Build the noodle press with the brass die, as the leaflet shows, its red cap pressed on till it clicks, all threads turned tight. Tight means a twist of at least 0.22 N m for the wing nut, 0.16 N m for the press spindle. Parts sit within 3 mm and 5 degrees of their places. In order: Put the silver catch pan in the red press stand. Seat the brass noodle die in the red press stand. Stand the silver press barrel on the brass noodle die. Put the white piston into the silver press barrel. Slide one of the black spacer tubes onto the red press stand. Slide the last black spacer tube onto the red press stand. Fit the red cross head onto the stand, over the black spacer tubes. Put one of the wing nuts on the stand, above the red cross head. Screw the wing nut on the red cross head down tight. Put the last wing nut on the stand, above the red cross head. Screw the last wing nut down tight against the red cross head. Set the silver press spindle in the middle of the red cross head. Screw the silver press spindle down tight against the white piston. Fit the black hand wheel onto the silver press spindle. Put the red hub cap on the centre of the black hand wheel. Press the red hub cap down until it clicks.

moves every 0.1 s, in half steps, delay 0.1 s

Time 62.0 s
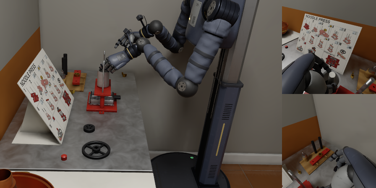C525 R483619644444574464446500584050t515502624i515591626m506543574r491540565l479539559e564623697 L467633604448575542563501578018t516476624i516430625m506456570r490459561l478460555e561625547

Lm500500502r500500503l500500502
Lm500500502l500500502
hold
Lr500501501
R488504507500502500500t500508500i500492500 L501484498
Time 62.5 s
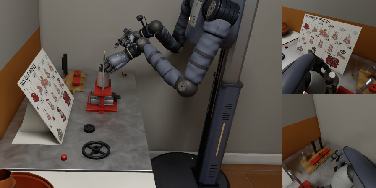C525 R483619644443574464446500584050t515502624i515591626m506543574r491540565l479539559e563623697 L467633604448575542563501578018t515476624i515430625m506457574r490459565l478461559e561625547

R465510521500506500500t500511500i500489500 L503456499r500500501
R443518535499510502500t500511500i500489500 L524444496
R428522543499512502500t501500500i500499500e475492510 L559456489e521504484
R419524547500514500500t501506499i501494499m500500499e467490508 L585476481e546508469
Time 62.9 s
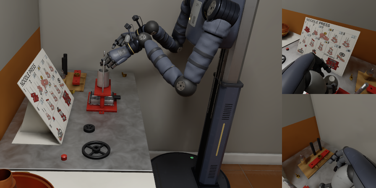C525 R474622649441574467451500587034t515513625i515580626m506543574r491540565l479539559e560622699 L471624603448574542563501578018t515476624i515430625m506457574r490460566l478461559e562625547

R415524550500514500500t500501500i500496500m500500501e463490502 L592490480e558510468
R415526550499514502500t500504500i500497500m500500501e465492499 L587500480
R415526552499514502500t500504500i500496500e462492495 L579502483
R413526551500514500500t501514498i501487498m500500497r499501498l500500498e458490491 L569502487
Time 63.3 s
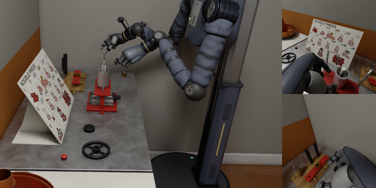C525 R456627660438574473460500592030t515515624i515576625m506543574r491540565l479539559e552620699 L490622599448574542563501578018t515476624i515430625m506457574r490460566l478461559e574626540

R414526549500514500500t500502500i500498500m500501500r500500501l500500501e454488489 L559502489
R414524549500514500500t499497500i499505500m500500501r500500501l500500501e453488486 L542502492
R416524548499514502500t499494501i499508501e451486483
R419524547499514502500e451484483 L503500499
